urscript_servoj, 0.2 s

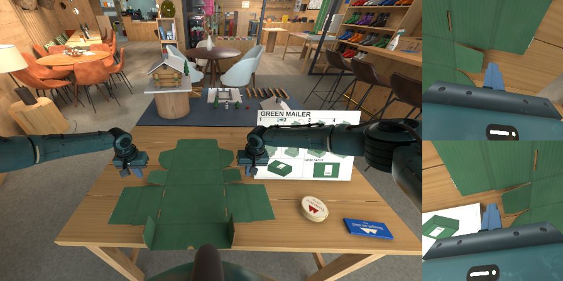R joints 85 25 -115 71 89 -59 49, 561 -163 56, 11 1 -99, 0 100 1, 0. L joints 85 40 -113 73 91 -57 34, 557 289 55, 11 -1 -99, 0 100 -1, 0. Torso joints 452. Base. Head -1 39. Camera 115 -1 591, 78 -1 -63, -2 -100 0
servoj([1.4898, 0.4404, -2.0021, 1.2476, 1.5614, -1.0232, 0.8485]) # right
rq_move(255) # right
servoj([1.4790, 0.7059, -1.9806, 1.2656, 1.5909, -1.0026, 0.5855]) # left
rq_move(255) # left
set_torso([0.452])
set_base([0.000, 0.000, 0.0000])
set_head([-0.0158, 0.6804])

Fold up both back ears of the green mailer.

servoj([1.4309, 0.4383, -2.0128, 1.2046, 1.5742, -0.9154, 0.8144]) # right
rq_move(254) # right
servoj([1.4221, 0.6991, -1.9970, 1.2251, 1.6317, -0.8812, 0.5425]) # left
rq_move(254) # left
set_torso([0.450])
